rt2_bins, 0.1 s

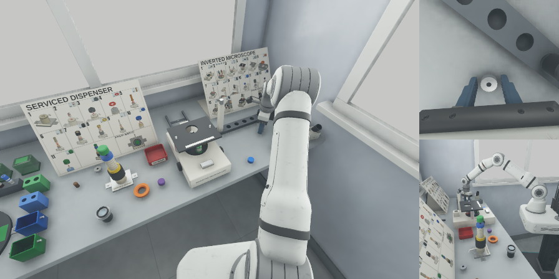R 684 -199 865, 0 0 -100, 87 -50 0, 41. Base. Camera 4 141 1525, 69 -8 -72, -11 -99 0

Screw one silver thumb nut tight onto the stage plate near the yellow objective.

0 128 128 128 128 128 128 253 128 128 128
